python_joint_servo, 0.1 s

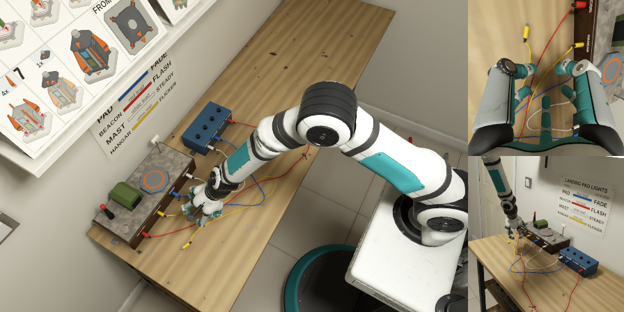R joints -15 49 104 63 6 12, 646 185 117, 36 20 -91, 52 -85 2, 59, tips 0 -38 147, 35 -12 147, 22 30 147, -22 31 147, -36 -12 146. Torso joints 872. Base. Camera 265 502 1190, 31 -44 -84, -85 -52 -4
arm.servo_j([-0.266, 0.858, 1.814, 1.094, 0.107, 0.211])
arm.gripper.move(0.059)
arm.move_thumb(0.000, -0.038, 0.147)
arm.move_index(0.035, -0.012, 0.147)
arm.move_middle(0.022, 0.030, 0.147)
arm.move_ring(-0.022, 0.031, 0.147)
arm.move_little(-0.036, -0.012, 0.146)
torso.move(0.872)
base.move(0.000, 0.000, 0.000)

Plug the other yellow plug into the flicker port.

arm.servo_j([-0.246, 0.879, 1.782, 1.103, 0.228, 0.104])
arm.gripper.move(0.060)
arm.move_index(0.036, -0.012, 0.147)
arm.move_ring(-0.022, 0.031, 0.146)
arm.move_little(-0.037, -0.012, 0.146)
